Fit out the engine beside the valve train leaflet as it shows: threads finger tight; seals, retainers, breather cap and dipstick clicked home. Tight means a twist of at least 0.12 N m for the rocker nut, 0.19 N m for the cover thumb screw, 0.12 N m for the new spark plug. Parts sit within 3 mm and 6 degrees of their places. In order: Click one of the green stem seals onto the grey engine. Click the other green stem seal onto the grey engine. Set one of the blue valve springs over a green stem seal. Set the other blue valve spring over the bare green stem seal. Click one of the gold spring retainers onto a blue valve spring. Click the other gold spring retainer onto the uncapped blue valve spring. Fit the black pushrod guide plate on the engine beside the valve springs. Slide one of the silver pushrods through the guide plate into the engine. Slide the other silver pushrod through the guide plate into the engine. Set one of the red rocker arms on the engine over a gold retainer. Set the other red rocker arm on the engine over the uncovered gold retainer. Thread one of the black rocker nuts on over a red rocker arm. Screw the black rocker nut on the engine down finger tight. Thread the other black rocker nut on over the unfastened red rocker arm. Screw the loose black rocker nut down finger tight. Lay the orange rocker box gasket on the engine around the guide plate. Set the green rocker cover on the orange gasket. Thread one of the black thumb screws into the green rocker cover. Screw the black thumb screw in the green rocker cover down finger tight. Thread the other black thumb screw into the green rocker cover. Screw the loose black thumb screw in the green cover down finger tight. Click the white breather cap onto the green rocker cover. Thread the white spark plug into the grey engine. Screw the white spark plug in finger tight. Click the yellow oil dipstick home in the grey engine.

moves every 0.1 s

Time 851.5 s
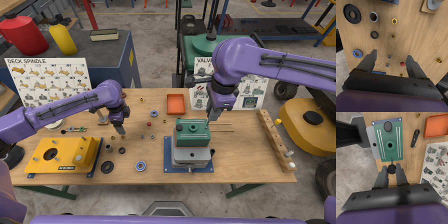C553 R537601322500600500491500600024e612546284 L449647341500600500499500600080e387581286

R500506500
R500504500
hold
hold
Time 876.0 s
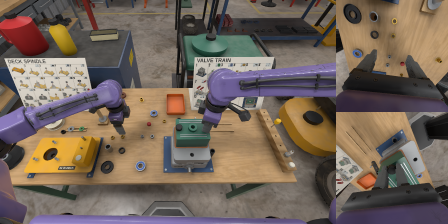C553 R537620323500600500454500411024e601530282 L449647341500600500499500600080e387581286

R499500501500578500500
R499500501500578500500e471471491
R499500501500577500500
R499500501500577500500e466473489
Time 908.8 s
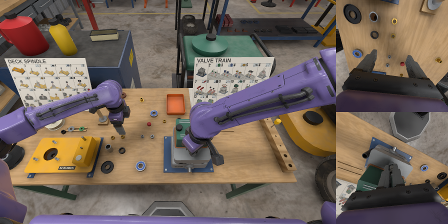C553 R525632303500600500414500449010e578516281 L449647341500600500499500600080e387581286

R500500501500574500500e462479481
R500500501500574500500
R500500501500574500500
R500500501500571500500
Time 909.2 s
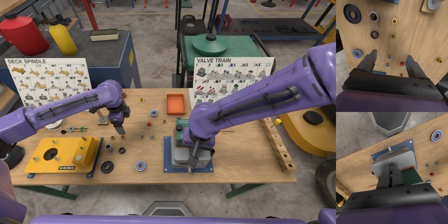C553 R525632303500600500403500526010e566510275 L449647341500600500499500600080e387581286

R500500501500552500500
R500500501500531500500
Re496499498
hold
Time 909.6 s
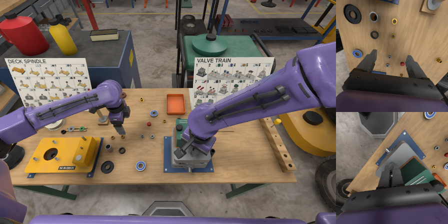C553 R525632303500600500419500559010e560508272 L449647341500600500499500600080e387581286

hold
hold
hold
R500500501500499500510
R500500501500499500509
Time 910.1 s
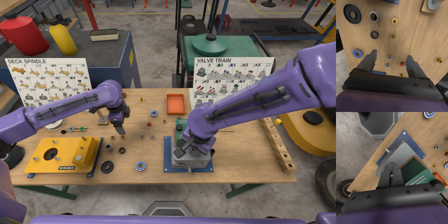C553 R525632303500600500420500560020e560508272 L449647341500600500499500600080e387581286

hold
hold
R500500499500495500500
R500500499500476500500
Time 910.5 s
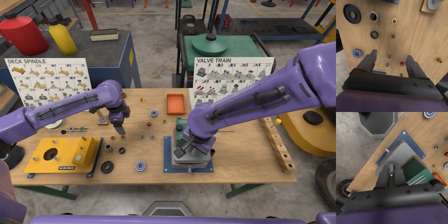C553 R525632303500600500419500559019e560508272 L449647341500600500499500600080e387581286

R500500499500454500500
R500500500500436500500e532512517
R501500500500427500500
R500500500500424500500e541520521
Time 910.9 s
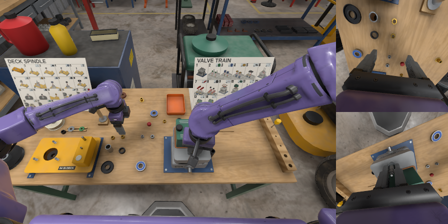C553 R525632303500600500400500505019e568510276 L449647341500600500499500600080e387581286

R500500500500423500500
R500500500501423500500
R500500501501423500500e538527519
R500500501501423500500
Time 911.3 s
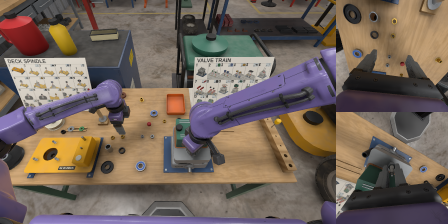C553 R525632303500600500429500429019e580517282 L449647341500600500499500600080e387581286

R501500501500423500500
R501500501500423500500e530531515
R500500500500423500500
R500500500500423500500e525531512
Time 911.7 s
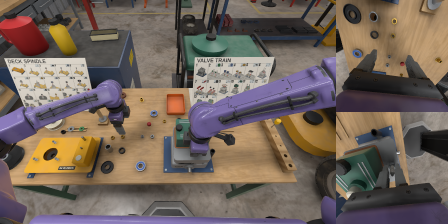C553 R525632303500600500505500400019e590527287 L449647341500600500499500600080e387581286

R500500500501423500500
R500500500501423500500e521530509
R500500500500423500500
R500500500500423500500
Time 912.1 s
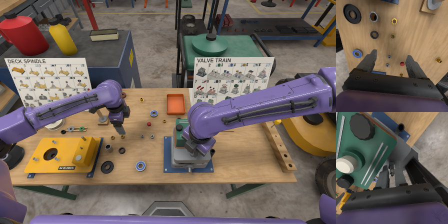C553 R525632303500600500578500437019e597536290 L449647341500600500499500600080e387581286

R500500500500423500500e515527506
R500500500500423500500
R500500500500423500500e513527505
R500500500500423500500
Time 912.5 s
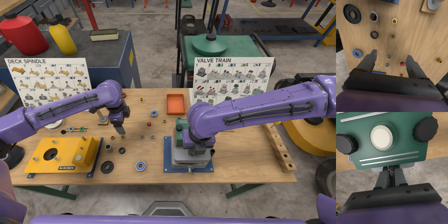C553 R525632303500600500599500515019e601544292 L449647341500600500499500600080e387581286

R500501500500423500500
R501501500500423500500e511523502
R500500500500423500500
R500500500500422500500e509526502
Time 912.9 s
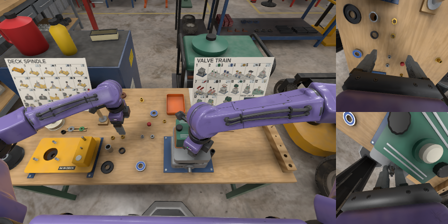C553 R525632303500600500555500583019e604551293 L449647341500600500499500600080e387581286

R500500500500425500500
R500500500500438500500
R500500500500455500500
R500500500500473500500
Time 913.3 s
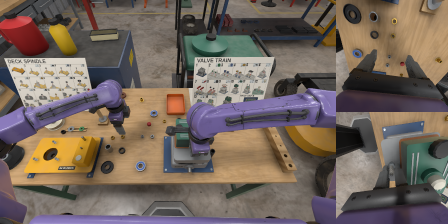C553 R525632303500600500487500599019e606557293 L449647341500600500499500600080e387581286

hold
hold
R500500500500499500481
hold
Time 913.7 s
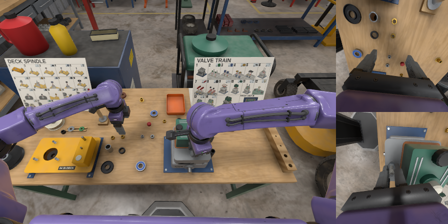C553 R525632303500600500475500597011e606558293 L449647341500600500499500600080e387581286

hold
hold
R500500501500501500500
R500500501500508500500
R500501501500518500500
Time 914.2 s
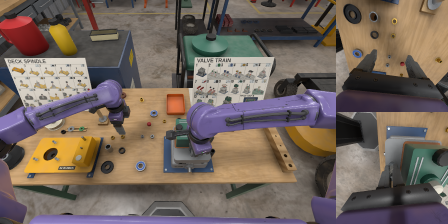C553 R525632303500600500477500597010e606558294 L449647341500600500499500600080e387581286

R500501501500537500500e497493500
R500501501500555500500
R500501501500568500500
R500501501500575500500e495480498
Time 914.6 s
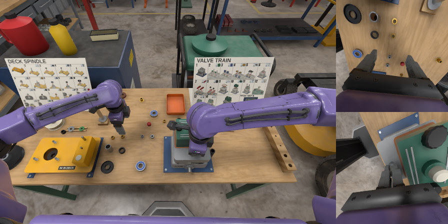C553 R525632303500600500525500597010e605554294 L449647341500600500499500600080e387581286

R500501501500577500500
R500501501500578500500e493481498
R500501501500578500500
R500501501500579500500
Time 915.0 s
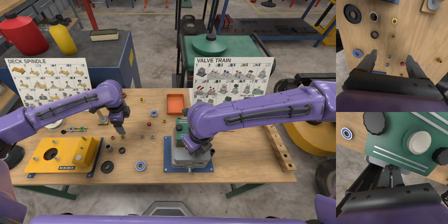C553 R525632303500600500588500547010e603548293 L449647341500600500499500600080e387581286

R500501501500579500500e489475496
R500501501500579500500
R500501501500578500500e487475495
R500501501500578500500
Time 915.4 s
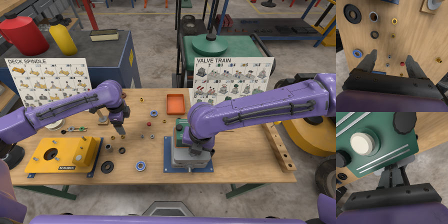C553 R525633303500600500594500466010e599540291 L449647341500600500499500600080e387581286

R500501501500578499500e483474494
R500501501500578499500
R500500501500578500500e479473491
R500500501500578500500
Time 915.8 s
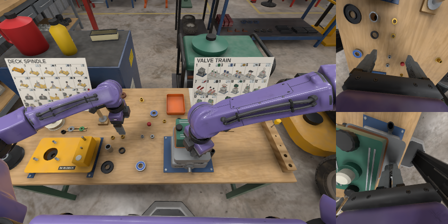C553 R525632303500600500537500407010e593531289 L449647341500600500499500600080e387581286

R500500501500578500500e475471489
R500500501500577500500
R500500501500577500500
R500500501500577500500e467472484
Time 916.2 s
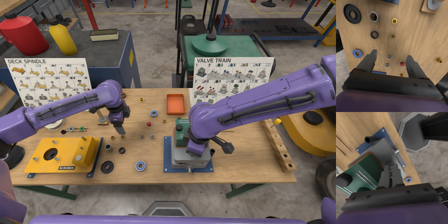C553 R525633303500600500456500410010e585522285 L449647341500600500499500600080e387581286

R500500500500578500500
R500500500500578500500
R500500500500578500500e461477481
R500500500500577500500
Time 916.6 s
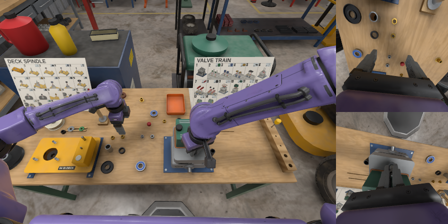C553 R525632303500600500404500473010e573513279 L449647341500600500499500600080e387581286

R500500500500577500500
R500500500500573500500
R500500501500554500500
R500500501500532500500
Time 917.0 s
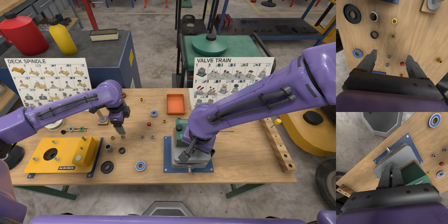C553 R525633303500600500413500549010e562508273 L449647341500600500499500600080e387581286

hold
hold
hold
hold
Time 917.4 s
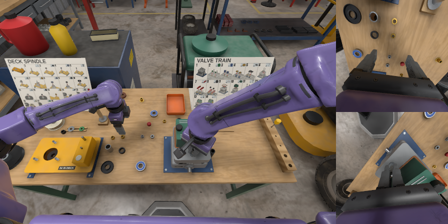C553 R525633303500600500419500559010e560508272 L449647341500600500499500600080e387581286

R500500501500499500510
R500500501500499500509
R500500500500495500500
R500500499500476500500e514504508
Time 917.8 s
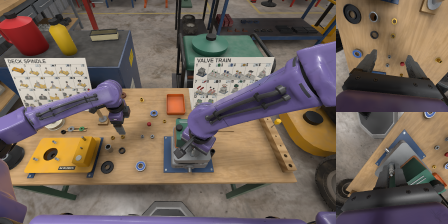C553 R525633303500600500419500558019e560508272 L449647341500600500499500600080e387581286

R500500499500454500500
R500500499500436500500
R501500500500427500500e539517520
R501500501500424500500
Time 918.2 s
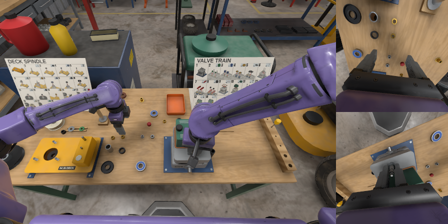C553 R525633303500600500400500505019e569511277 L449647341500600500499500600080e387581286

R500500501500424500500e541525521
R500500501501424500500
R500500500501423500500e537528518
R500500500501423500500
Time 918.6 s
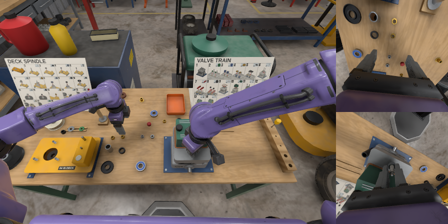C553 R525632303500600500429500430019e581519283 L449647341500600500499500600080e387581286

R500500500500423500500e532531516
R501500500500423500500
R500500501500423500500e527531513
R500500500500423500500
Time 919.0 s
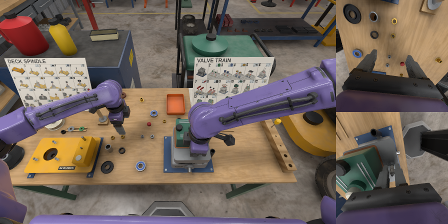C553 R525632303500600500505500400019e591528288 L449647341500600500499500600080e387581286

R500500500501423500500e521530510
R500500500501423500500
R500500500501423500500e518529507
R501500500500423500500
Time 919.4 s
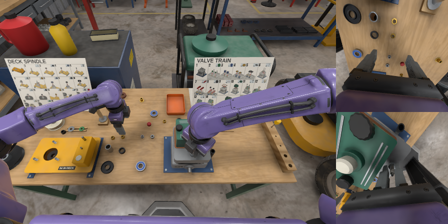C553 R525633303500600500577500437019e597537291 L449647341500600500499500600080e387581286

R501500500500423500500
R500500500500423500500e513526505
R500500500500423500500
R500500500500423500500e511526504
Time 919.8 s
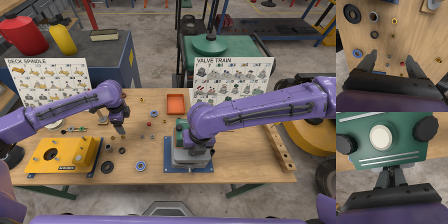C553 R525633303500600500599500515019e601545292 L449647341500600500499500600080e387581286

R500500500500423500500
R500501500500423500500e509526503
R500501500500422500500
R500501500500422500500
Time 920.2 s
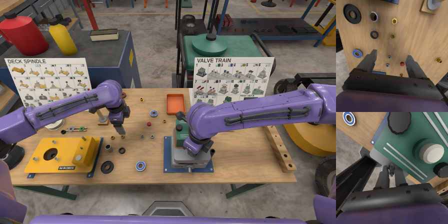C553 R525633303500600500555500583019e604553293 L449647341500600500499500600080e387581286

R500500500500425500500e507521501
R500500500500438500500
R500500500500455500500
R500500500500473500500
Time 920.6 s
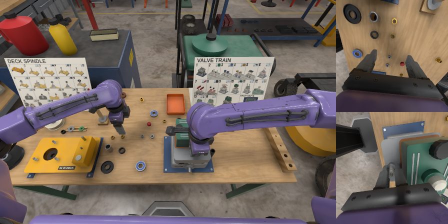C553 R525632303500600500487500599019e606558293 L449647341500600500499500600080e387581286

hold
hold
R500500500500499500481
hold
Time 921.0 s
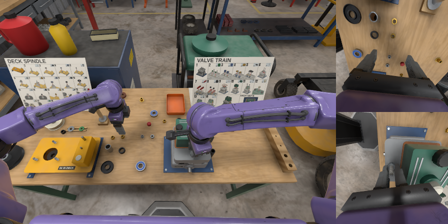C553 R525632303500600500475500597017e606559294 L449647341500600500499500600080e387581286

hold
hold
R500500501500501500500
R500500501500508500500
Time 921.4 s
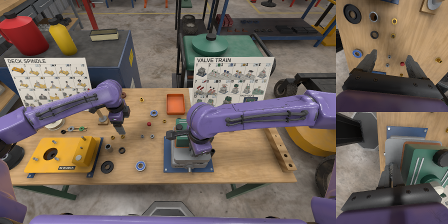C553 R525632303500600500476500597010e606559294 L449647341500600500499500600080e387581286

R500501501500518500500
R500501501500537500500e498492500
R500501501500555500500
R500501501500568500500
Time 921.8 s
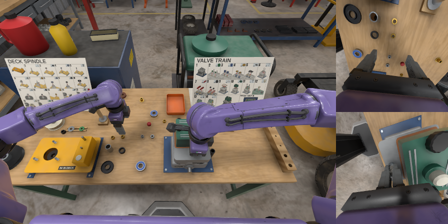C553 R525633303500600500516500599010e605557294 L449647341500600500499500600080e387581286

R500501501500575500500e496480498
R500501501500577500500
R500501501500578500500e493480498
R500501501500577500500
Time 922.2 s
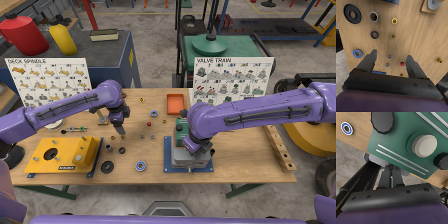C553 R525633303500600500583500555010e603550293 L449647341500600500499500600080e387581286

R500501501500577500500e491478497
R500501501500577500500
R500501501500578500500e489475495
R500500501500578500500e487475495
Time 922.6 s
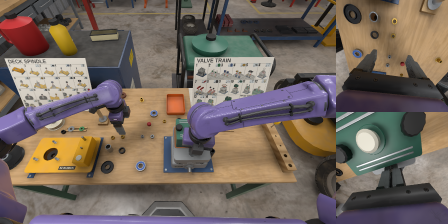C553 R525633303500600500597500475010e600543292 L449647341500600500499500600080e387581287

R500500501500578500500
R500500501500577499500e484474494
R500500501500577499500
R500500501500577500500e480473492
